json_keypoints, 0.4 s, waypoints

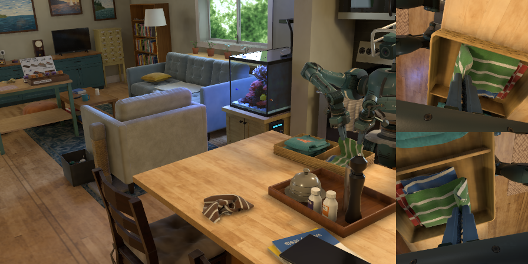R 441 -21 130, -13 21 -97, -99 -4 13, 4. L 437 66 133, -12 -20 -97, 99 3 -12, 4. Base. Camera 2127 980 843, -58 -75 -33, -78 62 -5
{"right": {"points": [456.8, -46.0, 246.6, 452.6, -20.8, 128.7, 428.9, -21.7, 131.8]}, "left": {"points": [451.2, 89.9, 249.4, 449.1, 66.2, 131.2, 425.6, 65.5, 134.1]}, "base": [0.0, 0.0, 0.000]}

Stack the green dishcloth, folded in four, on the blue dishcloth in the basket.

{"right": {"points": [538.1, -43.1, 197.4, 509.3, -18.5, 83.0, 490.4, -19.3, 89.4]}, "left": {"points": [530.7, 91.6, 198.7, 504.6, 67.5, 83.7, 485.6, 67.0, 89.8]}, "base": [-0.1, 0.0, 0.000]}
